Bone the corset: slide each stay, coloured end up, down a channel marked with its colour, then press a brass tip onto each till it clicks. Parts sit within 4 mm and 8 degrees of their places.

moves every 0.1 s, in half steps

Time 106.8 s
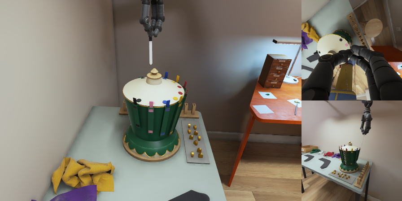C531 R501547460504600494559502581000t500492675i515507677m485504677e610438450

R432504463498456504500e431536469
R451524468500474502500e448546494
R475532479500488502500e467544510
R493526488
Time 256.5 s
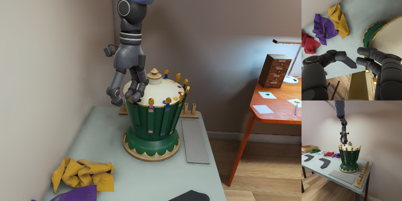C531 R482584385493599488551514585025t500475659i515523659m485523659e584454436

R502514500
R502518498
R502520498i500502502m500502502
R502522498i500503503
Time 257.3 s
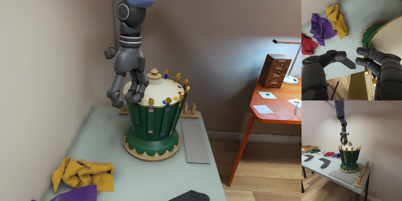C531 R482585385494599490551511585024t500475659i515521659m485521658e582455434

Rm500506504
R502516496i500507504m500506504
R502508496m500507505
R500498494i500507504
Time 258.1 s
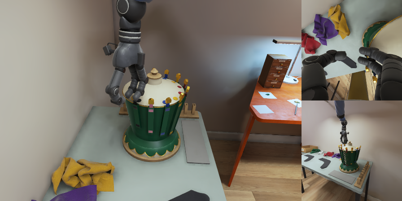C531 R482581384493599488551513585031t500474659i515528663m485528663e584453435

R499432482502500498500t500489501i500508499m500509499
R499410476506500496500t500486508i500515512m500516511
R504400464510500494500t500483516i500515515m500515514
R512406459514500491500
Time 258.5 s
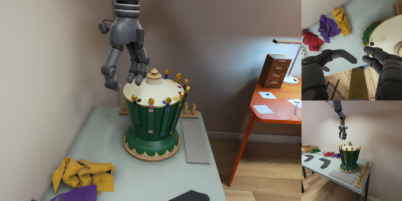C531 R482563379496600493551508585065t500458670i515545675m485545674e586443426

R516422457514500491500
R516438461510500492500
R513458473i500499500
R511476484502500498500t500499499
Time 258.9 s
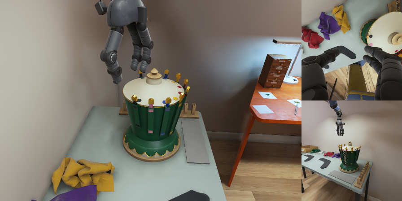C531 R485552373500600499552501586069t500454675i515546677m485546676e588434414

R506488494t500499500
R502494496
hold
hold
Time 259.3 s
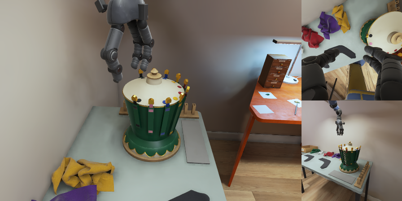C531 R486551373500600500552500586070t500453675i515546677m485546677e588433413

hold
hold
R520498497
R542498496
R570498495
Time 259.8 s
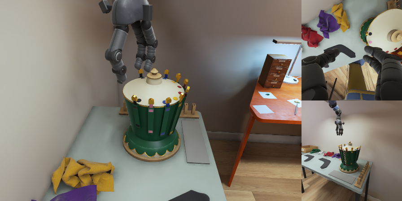C531 R490551372500600500552500586070t500453675i515546677m485546677e590432415

R586496494
R586496494
R574496494e537484532
R552500495
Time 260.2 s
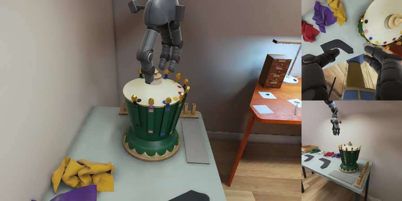C531 R505551372499600500552501586070t500453675i515546677m485546677e600427424

R530500495
R514500495
hold
hold
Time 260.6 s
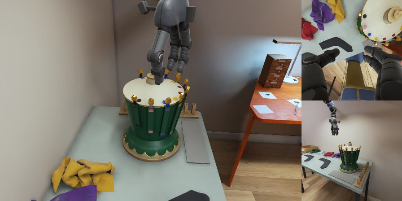C531 R511551371500600500552500586070t500453675i515546677m485546677e602426426

hold
hold
hold
hold
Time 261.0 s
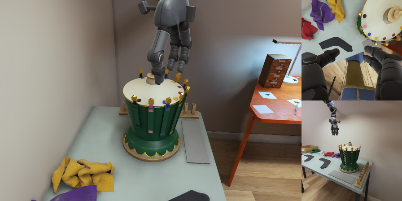C531 R511551371500600500552500586070t500453675i515546677m485546677e602426426

hold
hold
hold
hold
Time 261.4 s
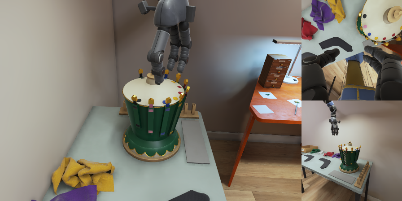C531 R511551371500600500552500586070t500453675i515546677m485546677e602426426

done
